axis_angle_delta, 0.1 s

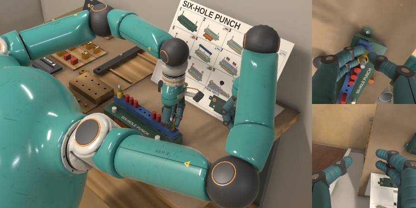R 382 -413 213, 0 0 -100, -25 97 0, 40, tips 0 -29 146, 12 28 146, -12 28 146. L 375 -186 87, 0 0 -100, -94 -33 0, 8, tips 0 15 144, 12 -6 146, -12 -14 146. Base. Camera -308 -796 909, 55 54 -64, 71 -71 1

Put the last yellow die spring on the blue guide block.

right position: 0.0 0.0 0.0; gripper: 4.0; thumb: 0.0 0.0 0.0; index: 0.0 0.0 0.0; middle: 0.0 0.0 0.0
left position: 0.0 0.0 0.0; rotation: 0.76 0.57 -0.29 0.1; gripper: 0.0; thumb: 0.0 -0.5 -0.2; index: 0.0 0.2 -0.1; middle: 0.0 1.1 -0.4
